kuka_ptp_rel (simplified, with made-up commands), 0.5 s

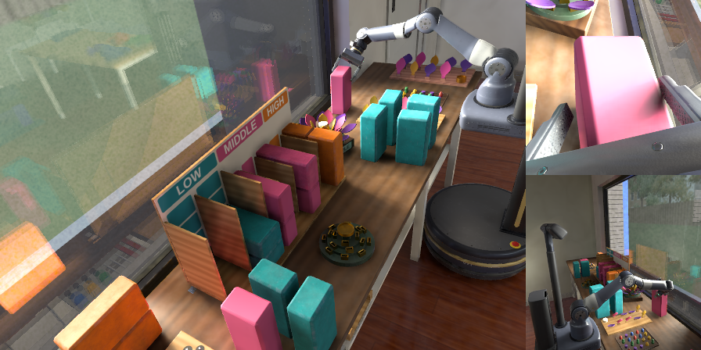R joints 6 67 35 52 72 53, 760 91 208, 25 73 -63, 89 7 44, 98. Torso joints 576. Base. Camera -77 1894 1094, 51 -62 -60, -83 -54 -16

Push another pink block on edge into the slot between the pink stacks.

PTP_REL {A1 0.86, A2 -7.97, A3 16.51, A4 2.28, A5 -4.36, A6 -7.52}
GRIP(88.9)
